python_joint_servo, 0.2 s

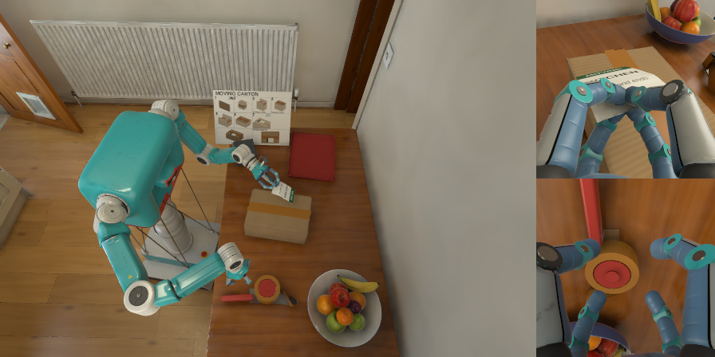R joints 69 65 -57 94 87 -90 -17, 514 -325 930, 7 3 -100, 51 86 6, 59, tips 0 -37 123, 36 0 123, 0 36 123, -36 0 123. L joints 27 3 -11 109 -163 58 -39, 585 88 951, 84 -46 -30, -6 -61 79, 0, tips 0 7 118, 8 0 118, 0 -6 117, -6 0 117. Torso joints 404. Base. Camera 673 -660 2129, -9 55 -83, 98 18 1
right.servo_j([1.200, 1.132, -0.994, 1.635, 1.510, -1.573, -0.297])
right.gripper.move(0.059)
right.move_thumb(0.000, -0.037, 0.123)
right.move_index(0.036, 0.000, 0.123)
right.move_middle(0.000, 0.036, 0.123)
right.move_ring(-0.036, 0.000, 0.123)
left.servo_j([0.467, 0.046, -0.189, 1.905, -2.851, 1.017, -0.679])
left.gripper.move(0.000)
left.move_thumb(0.000, 0.007, 0.118)
left.move_index(0.008, 0.000, 0.118)
left.move_middle(0.000, -0.006, 0.117)
left.move_ring(-0.006, 0.000, 0.117)
torso.move(0.404)
base.move(0.000, 0.000, 0.000)

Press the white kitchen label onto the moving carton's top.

right.servo_j([1.253, 1.049, -1.009, 1.590, 1.498, -1.602, -0.253])
right.gripper.move(0.044)
right.move_thumb(0.000, -0.028, 0.123)
right.move_index(0.027, 0.000, 0.123)
right.move_middle(0.000, 0.027, 0.123)
right.move_ring(-0.026, 0.000, 0.123)
left.servo_j([0.501, 0.132, -0.254, 1.901, -2.848, 1.024, -0.549])
left.move_thumb(0.000, -0.006, 0.109)
left.move_index(-0.012, 0.000, 0.102)
left.move_middle(0.000, 0.012, 0.103)
left.move_ring(0.012, 0.000, 0.103)
